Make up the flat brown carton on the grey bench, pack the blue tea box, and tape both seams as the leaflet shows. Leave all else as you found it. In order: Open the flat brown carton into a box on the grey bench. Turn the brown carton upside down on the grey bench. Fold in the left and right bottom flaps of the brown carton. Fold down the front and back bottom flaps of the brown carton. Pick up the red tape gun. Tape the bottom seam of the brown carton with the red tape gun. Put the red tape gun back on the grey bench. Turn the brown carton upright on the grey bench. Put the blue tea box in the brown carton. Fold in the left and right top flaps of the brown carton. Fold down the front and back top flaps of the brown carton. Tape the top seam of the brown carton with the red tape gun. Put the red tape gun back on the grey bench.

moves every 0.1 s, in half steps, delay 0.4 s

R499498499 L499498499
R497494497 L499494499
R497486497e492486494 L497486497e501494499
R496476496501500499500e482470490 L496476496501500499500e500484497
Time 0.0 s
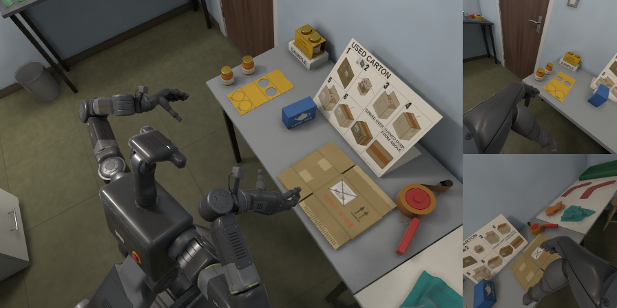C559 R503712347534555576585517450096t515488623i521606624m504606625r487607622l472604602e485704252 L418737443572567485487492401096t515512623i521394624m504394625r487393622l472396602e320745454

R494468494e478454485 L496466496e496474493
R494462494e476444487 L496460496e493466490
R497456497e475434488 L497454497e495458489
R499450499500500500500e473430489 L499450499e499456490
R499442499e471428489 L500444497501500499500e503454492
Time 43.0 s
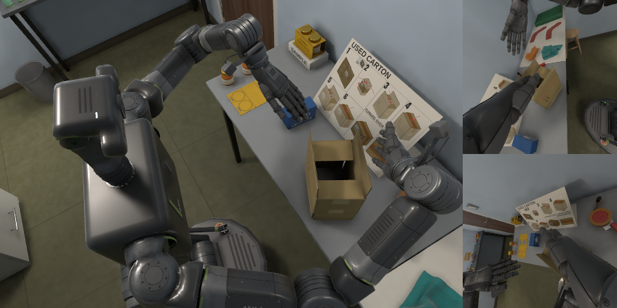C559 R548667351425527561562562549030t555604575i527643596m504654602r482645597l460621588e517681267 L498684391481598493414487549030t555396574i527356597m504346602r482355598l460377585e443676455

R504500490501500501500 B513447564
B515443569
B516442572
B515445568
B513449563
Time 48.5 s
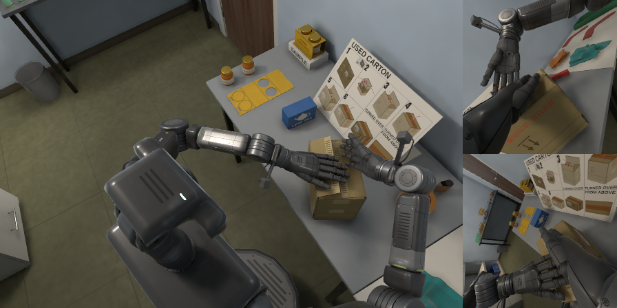C559 R542709364404519521529560574029t555604575i527643596m505653602r482644598l461622586e561711263 L531740357534594493408535519030t555396574i526355595m505347602r482355597l460376583e420717394

R499474496l494501498 Lt502501502i501503503m501501501l501502503
R502444490l494501498 Li502502503r501501501
R502422470r501499501l499501498
R500422448r501499502l504501499 Lt502502502m501501502
R497426428 Lt501502502i501502502
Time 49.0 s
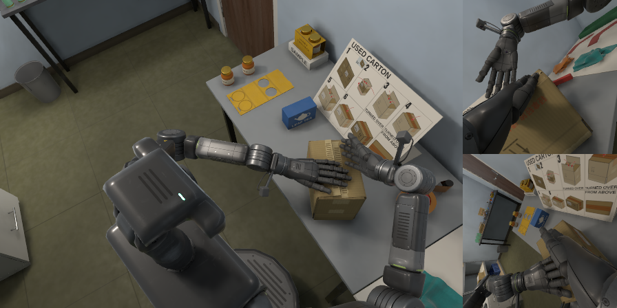C559 R542708364404519521529560574029t555604575i527643596m505653602r482646596l459623585e561711263 L534746356545589491413546518029t555395573i527357597m504346601r482355597l460377584e418721391

R499434426l503501499 Lt501502502i501501501
R498458449r500499501l501501499 Lt502502502m501500500
Rl501502498 Lt501502503i500503503r501502502
Li500503503l501501501
Lt502502502i500503503
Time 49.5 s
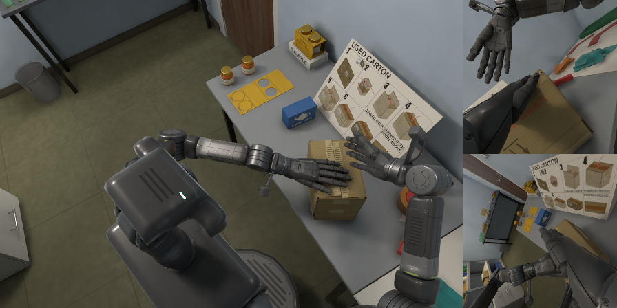C559 R542691353404518521528562574029t555604575i527643596m505653602r482646597l459622586e566705255 L534745356545589491413546518030t555395574i527356596m504346601r482355597l460377585e418721391

Rl500501498 Lt502502502m500502502
Lm500501501l501502502
Lt502502502r501502502
Rt511492504i499496506m500498502
Rt523467520i498487514m500487511r501494506l500501499 Li500502503r502502503
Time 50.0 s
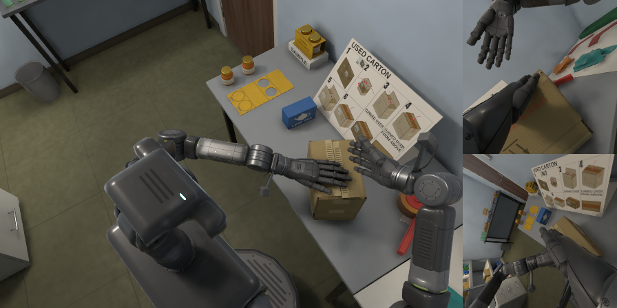C559 R542687349404518521528562574029t555604575i527643596m505653602r482645598l460624585e566704253 L534745356545589490413546518030t555396574i527356596m505345601r482355597l460377585e418721391

Rt514438538i496471523m499473519r503486513l503497504 Lr502503503
R499498499t480415545i496470521m499469518r504473519l507490510 Li499503503m500501501r502502503
Rt441413531i497480512m500469512r504476515l509487512 Li499502502
Rt445443513i498488506m500478506r502483509l508487511
Rt466469499r501487505 Li500502503r501502502
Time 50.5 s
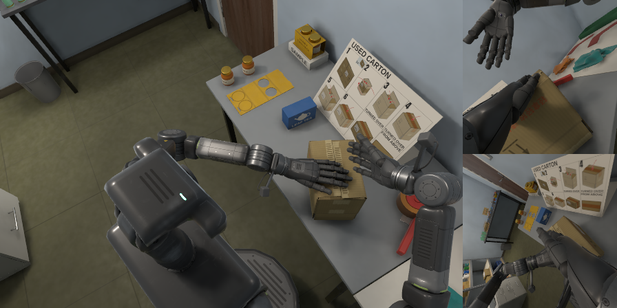C559 R542687349404518521527562574039t572587585i525635606m505645609r483642601l461622586e566704254 L534745356545589490413546518030t555396574i527356597m505346601r482355597l460378585e418721391

Rt487489497
R503502497502498496500t495502500i500496502m500496500r500491502l501496502 Li500502502
R520516492515490481500t498510501i500491502m500491500r500489501l501495503 Li499504504
R540532487529482464500t499511501i500488501m500489500r500488500l500492504 Lm499501501
R550540483536476454500t500511500i500491500m500489500r500488500l500490504 Li499502502
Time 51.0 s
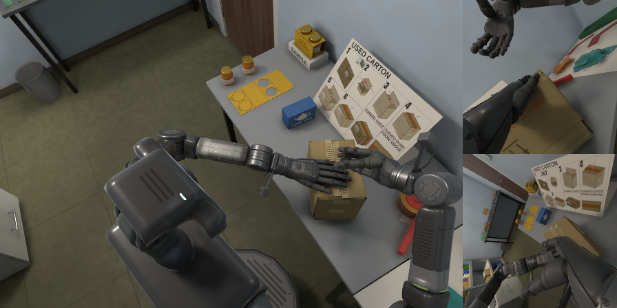C559 R542687349404518521527562574096t518490624i521607624m504607626r487611621l471605602e566704253 L534745356545589490413546518030t555396574i527356597m505346601r483355598l460378585e418721391

R550542483538476450500t500510500i500495499m500489500r500489500l500490503
R549542481538476450500t500509500i500493499m500489500r500490500l500495502 Lm500501501
R549544481539476451500t500504500i500492500m500495500r500495500l500497501
R549542481539476451500t500502500i500497500m500496500r500496500l500498500
R547544480538476450500t500499500i500501500m500499500 Li500502501
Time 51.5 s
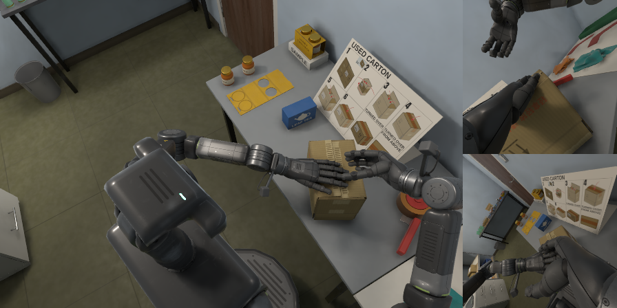C559 R550695346409538514529538588076t515502625i521593626m504594626r487594622l472592608e566706251 L534745356545589490413546518029t555396574i527357597m504346602r483355598l460378586e418721391

R547544480537476451500t500507500i500498500m500497500 Lt503502501m500501502
R546546478538474450500t500500499i500499500m500499500 Li500501501r500501502
R546548478538474450500t500503500m500498500 Lt502502501i500502503m500502502
R546552478537476451500t500498500i500499500m500500499 Lm500503502l500501501
R547554480530476447500
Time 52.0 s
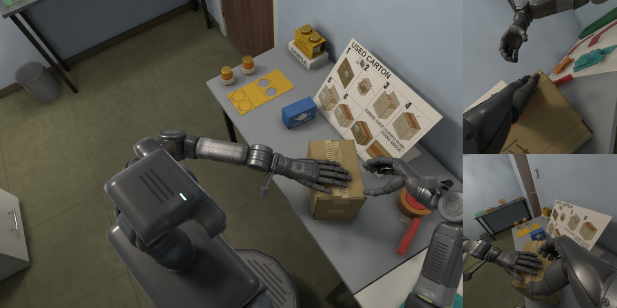C559 R564707342429568516516495598063t515508625i521587626m504585626r487585622l472587609e564710247 L534745356545589490413546518029t555396574i527357597m504346602r483355598l460378586e418721391

R546556481523474443500m500501500 Lt501501502i500501502m500501501r501501501
R544558483517474440500t500499500 Lr501505505
R544562480514476440500 Lt500501502i500501501r501501500l501501502
R544564480516476438500 Lt498500502i500501501m501502502l501500501
R544564480517476440500 Lt498500501r501500499
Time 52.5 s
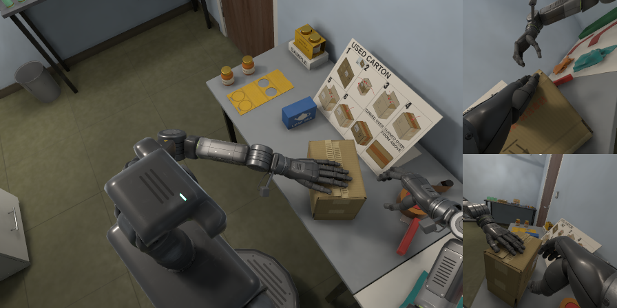C559 R578722337459587527485464592059t515510625i521585626m504584625r487585622l472587609e561714243 L534745356545589491413546518029t554396574i527357597m504347602r482355598l460378586e418721391

R544568480517476440500 Lm501501501r501500499
R547566480517476440500 Lt500501501i501501500m501502502r501500498l500499500
R547568480517476440500e484514477 Lt499500501i501500500r501500498
R547568480516476438500 Lt497500501i501501500r502500498l500499499
R546570478516476438500 Lm501501502r502500497l499500500
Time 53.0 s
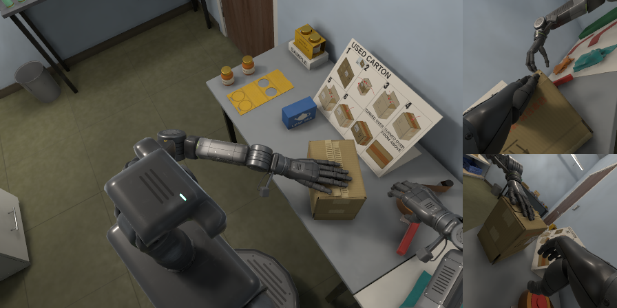C559 R591738333501593537448469580060t515510625i521585626m504585625r487585622l472587609e558717239 L534745356545589491413546518029t553395575i526357597m504347602r482356599l461378586e418721391

R544566480514478442500 Lt498500501r502499496
R529544487509486463500 Li500501502r501501499
R510516496505494485500 Lr500500497l501500500
Li500502502r499501502l501500500
R499498501 Li501502502r499501503
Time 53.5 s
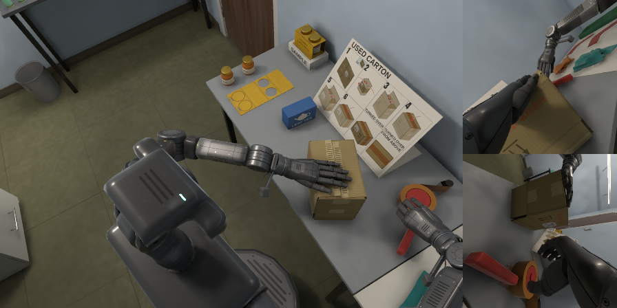C559 R605755328537576554423493563060t515510625i521585626m504585625r487585622l472587609e554721235 L534745356545589491413546518029t551395574i527357596m504346602r483355597l460377585e418721390

Lr499501503
Li501502503m502502502l500500499
Ll500501500
Lr500501502l500500499
R500498503 Lm502502503
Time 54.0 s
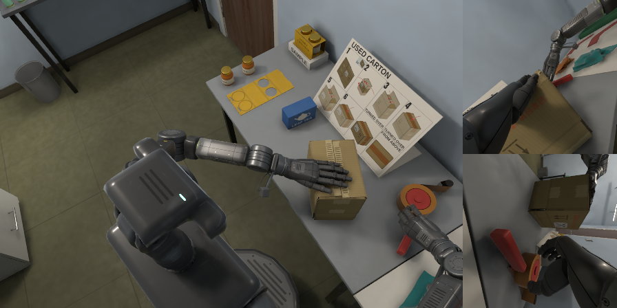C559 R607759327543569558420500560060t515510625i521585626m504585625r487585622l472587609e553722235 L534745356545589491413546518029t551395574i527356596m504346601r483355597l460377585e418721390

hold
Li501502502r500500501l500499498
Lm501505504l500499497
Lm501505505r499500500l500498496
Lm501504503r500503503l500498495
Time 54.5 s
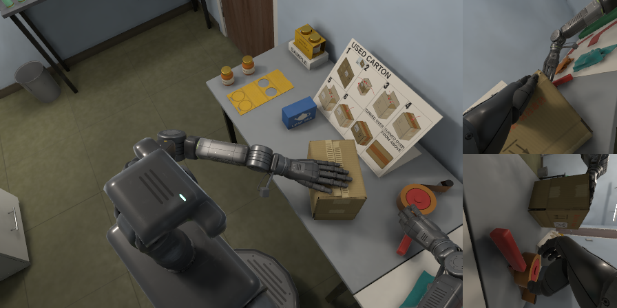C559 R608759328543569558420500560060t515510625i521585626m504585625r487585622l472587609e553722235 L534745356545589491413546518029t551395574i527356597m505346602r483355597l460378586e418721390

Lm501502502r500501500l500497495
Ll500497494
R500506500 Ll500497496
R499530499 Lm500502502r500499498l499499498
R497548500t500504500i500497500m500495500r500496500l500495500 Lr500499498
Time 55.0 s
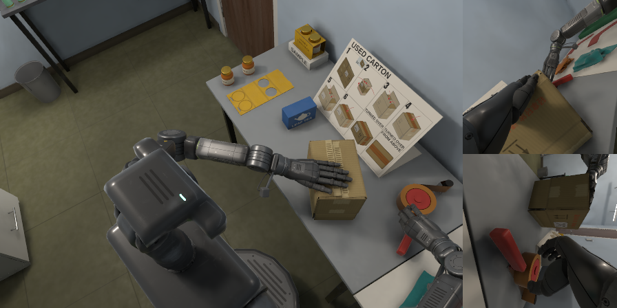C559 R608759328543569558420500560060t515510625i521585626m504585625r487585622l472587609e553722235 L534745356545589491413546518028t551395574i527357597m505347602r482356599l460377585e418721390

R497554500i500496500r500495500 Lr500500498
R499546501t500504500i500496500 Lr500500498l500499498
R499540501i500499500m500499500 Lt500501501r500500497l500500501
R499530501t500510499i500495499m500497499 Lm500502503l500500499
R499516501t500501500i500499500m500499500
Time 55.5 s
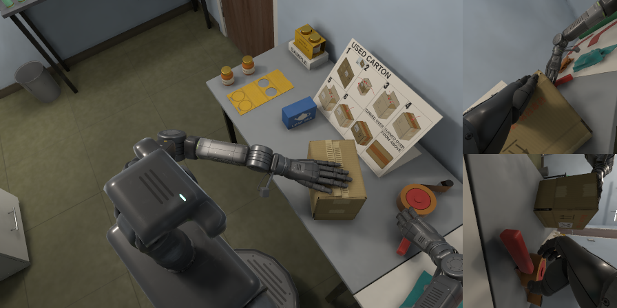C559 R607767328543569558420500559055t515512625i521582626m504581625r487582622l472583609e551724237 L534745355545589491413546518028t551395574i527357597m505347602r482355598l460377585e418721390

Rt500499500i500499500 Lm500502503r500500499l500499498
Lt500501502r500499501l500501500
R499498499 Lm500502502r500499501l500501501
Rt500501500i500498500m500498500r500498500l500497500 Lr500500502
Rt500505500i500495500m500495500r500495500l500494500 Ll500498499
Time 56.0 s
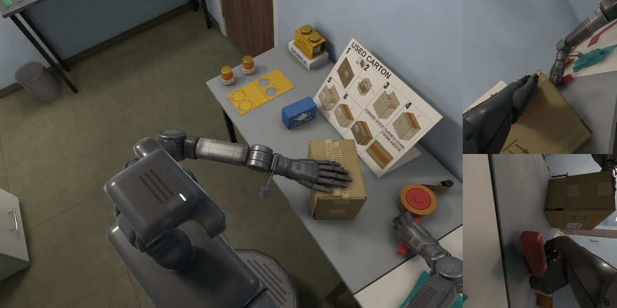C559 R607774328543569558420500559047t515516624i521579626m504579625r487580622l472582609e550726240 L534745355545589490413546518028t551395574i527357597m505346602r482356596l460376584e418721391

Ri500495500m500495500r500495500 Ll500499500
Rt500505500i500495500m500495500r500495500l500494500 Ll500501502
Rt500504500i500494500m500495500r500495500l500494500 Lr500499499l500501502
Rt500504500i500494500m500495500r500495500l500494500 Ll500502502
Rt500504500i500494500m500495500r500494500l500495500 Lr500501500l501503503
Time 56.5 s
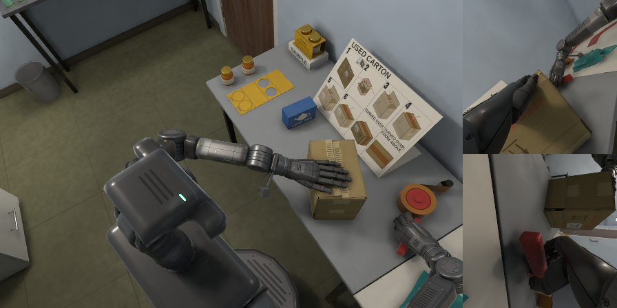C559 R607774328543569558420500560042t515518624i521575626m504575625r487576622l472577609e550726240 L534745355545589490413546518028t551395574i527356597m504346602r482354597l460375583e418721391

Rt500504500i500494500m500495500r500494500l500495500 Lr500500499l501504504
Rt500505500i500494500m500495500r500494500l500495500 Lr500501500l500499499
Rt500505500i500494500m500495500r500494500l501495500 Lr500500501l500499497
Rt500505500i500494500m500495500r500494500l501495500 Ll500499497
Rt500505500i500499500m500495500r500494500l500495500 Ll500499498
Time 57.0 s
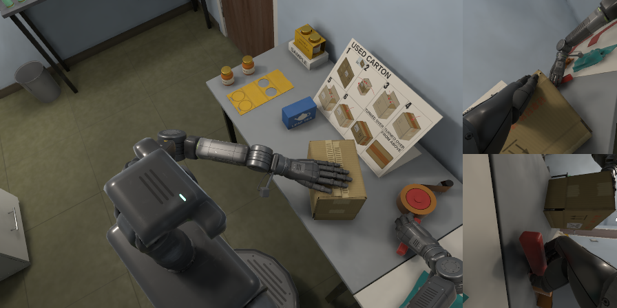C559 R607774328543569558420500560028t515524625i521567626m504567625r487568622l472568609e550726240 L534745356545589491413546518028t551395575i527357597m504347602r482355597l460379587e418721391

Rt500501500m500494500r500499500l500495500 Lm500502503r500500499l500499497
Rt500506499i500496499m500499500r500498499l500495500 Lr500499498l500499497
Rt501517495i500490497m500497498r501496499 Lr500501500l500499497
Rt503527490i500485495m500495496r501496498 Lm500502501r500500499l500499496
Rt503531488i499484494m500492496r501495498 Lm500502502l500498495
